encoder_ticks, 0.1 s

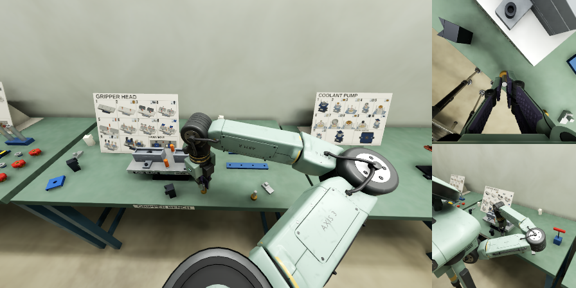R joints 59 99 -74 135 -72 94 33, 544 58 78, 0 0 -100, 71 -71 0, 9. Torso joints 621. Base. Head 1 41. Camera 240 2 539, 76 2 -65, 2 -100 0
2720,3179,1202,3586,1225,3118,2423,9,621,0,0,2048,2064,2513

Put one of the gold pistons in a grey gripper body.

2714,3182,1205,3582,1229,3119,2426,0,621,0,0,2048,2065,2513
